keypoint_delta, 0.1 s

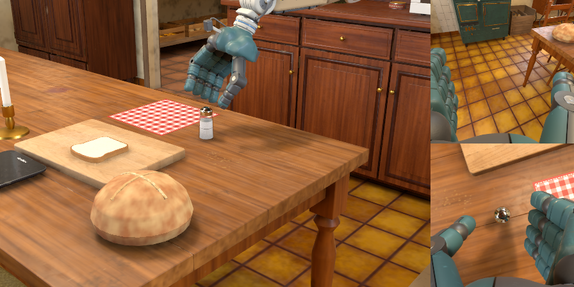R -6 398 1344, -43 86 -27, -52 0 85, 83, tips 0 -57 180, 43 52 183, 14 52 183, -14 52 183, -43 52 183. L 639 290 703, -88 29 -37, -40 -7 91, 156, tips 0 97 180, 43 -93 183, 14 -93 183, -14 -93 183, -43 -93 183. Camera 1280, 0 37 93, 100 0 0

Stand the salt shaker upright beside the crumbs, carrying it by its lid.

R490522494489500517511499482t500512500i500488500m500488500r500488500l500488500 L500500500500500500500500500
